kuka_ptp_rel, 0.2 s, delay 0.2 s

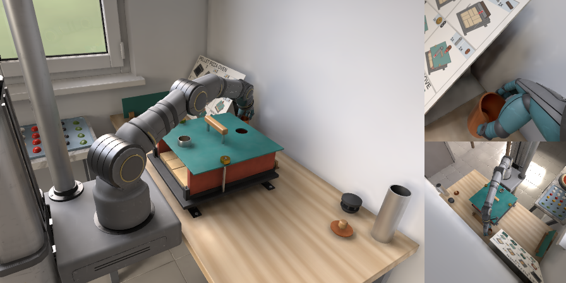R joints -23 63 4 44 11 35 3, 648 320 88, -8 25 -96, 95 32 0, 51, tips 12 8 104, 18 71 106, 3 71 105. Torso joints 515. Base. Camera -42 -590 601, 45 75 -48, 87 -50 4

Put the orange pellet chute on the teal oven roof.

PTP_REL {A1 -6.27, A2 -5.42, A3 -8.68, A4 2.85, A5 -3.63, A6 4.65, A7 15.06}
GRIP(36.1)
